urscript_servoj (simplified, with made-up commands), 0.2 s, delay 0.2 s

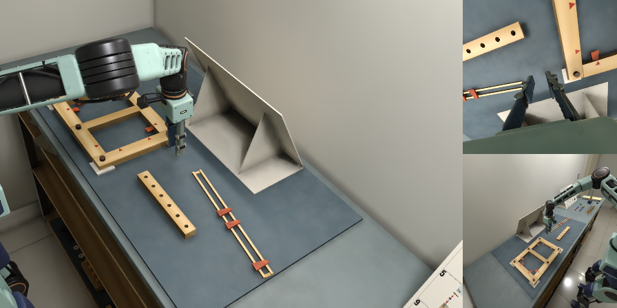R joints 43 66 61 98 110 -58 -132, 562 -20 80, 6 0 -100, 7 100 0, 31. Torso joints 455. Base. Camera 11 -841 974, 50 54 -68, 79 -61 10
servoj([0.7519, 1.1568, 1.0702, 1.7124, 1.9167, -1.0153, -2.2980])
rq_move(198)
set_torso([0.455])
set_base([0.000, 0.000, 0.0000])

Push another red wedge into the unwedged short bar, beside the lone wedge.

servoj([0.9216, 1.1877, 1.0755, 1.6298, 1.9485, -1.0682, -2.5175])
